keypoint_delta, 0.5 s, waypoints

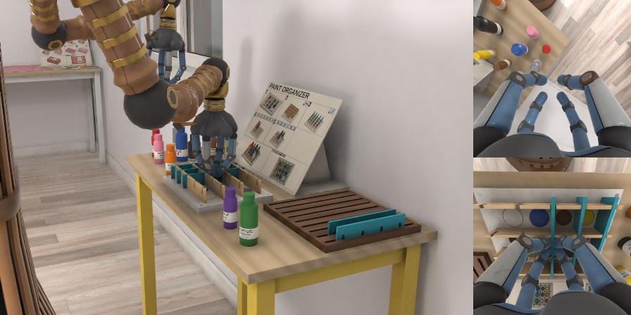R -66 470 1510, -2 100 0, 33 1 95, 7, tips 0 -13 178, 13 2 178, 2 14 178, -12 -1 178. L -257 269 1937, -9 99 -5, -95 -11 -31, 37, tips 0 28 179, 28 0 179, 0 -28 179, -28 0 179. Base. Camera 1351, 0 27 96, 100 0 0

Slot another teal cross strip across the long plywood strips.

R500496501497500492503500507t500495500i505500500m500505500r494500500 L500500500496499499505500501t500500500i500500500m500500500r500500500 B500500500
